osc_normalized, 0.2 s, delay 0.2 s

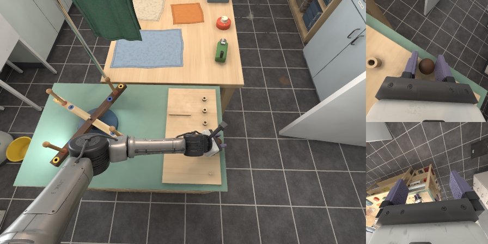R 38 -607 479, 7 -12 -99, -97 20 -10, 94. L 447 -144 33, 31 -67 -68, -91 -42 0, 39. Base. Head 2 66. Camera 219 2 739, 41 1 -91, 3 -100 0

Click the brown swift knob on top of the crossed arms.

[0.000, 0.000, 0.000, 0.000, 0.000, 0.000, -1.00, -0.001, -0.001, -0.004, 0.000, 0.000, 0.000, 0.99, 0.000, 0.000, 0.000, 0.000, 0.000]
